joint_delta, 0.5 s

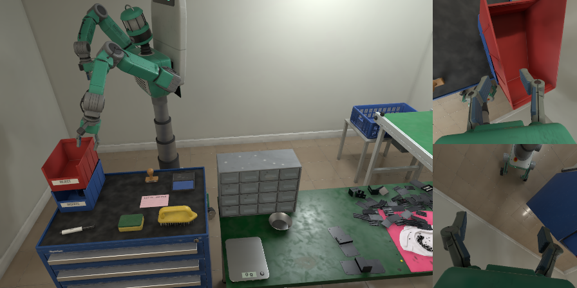R joints 153 16 47 114 -35 -62 58, 386 -110 524, 0 0 -100, 0 100 0, 116. L joints 128 1 -57 84 -111 70 -8, 557 567 474, 33 -16 -93, 84 -40 37, 56. Torso joints 472. Base. Camera 620 1800 1145, -43 -73 -53, -85 52 -4

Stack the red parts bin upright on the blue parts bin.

R499499500498500500500500 L594461470660468499413500
